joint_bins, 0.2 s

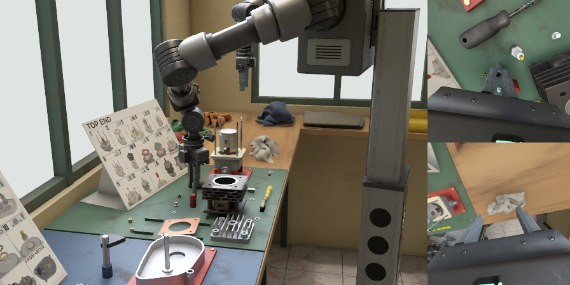R joints 106 40 -124 110 -64 3 -35, 490 -311 1088, 0 0 -100, 21 -98 0, 72. L joints 69 26 -113 91 -57 -20 -145, 451 210 861, 1 0 -100, -88 47 -1, 14. Torso joints 922. Base. Camera -261 1545 1435, 41 -87 -28, -90 -43 -1

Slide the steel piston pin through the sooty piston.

128 128 128 129 128 128 129 168 129 142 135 144 138 129 129 22 128 128 128 128
